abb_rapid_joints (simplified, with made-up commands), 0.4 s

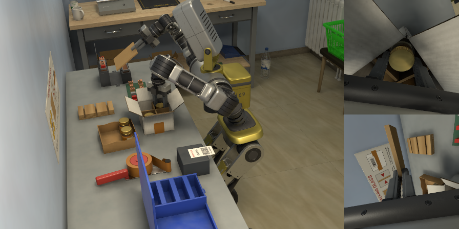R joints 150 86 -94 138 -89 90 -39, 350 -304 309, 82 1 -58, -58 0 -82, 5. L joints 127 -8 -106 103 -55 65 -41, 272 -101 86, 0 0 -100, -67 74 0, 47. Torso joints 281. Base. Camera 529 1639 1096, -15 -84 -52, -98 21 -6
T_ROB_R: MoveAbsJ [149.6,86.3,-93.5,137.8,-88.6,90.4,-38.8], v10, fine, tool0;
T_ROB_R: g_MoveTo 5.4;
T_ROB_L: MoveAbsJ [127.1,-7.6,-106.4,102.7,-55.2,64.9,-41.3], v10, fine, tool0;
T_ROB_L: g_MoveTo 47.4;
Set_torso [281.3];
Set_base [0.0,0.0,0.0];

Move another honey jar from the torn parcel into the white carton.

T_ROB_R: g_MoveTo 0.0;
T_ROB_L: g_MoveTo 62.4;
Set_base [-0.1,0.0,0.0];
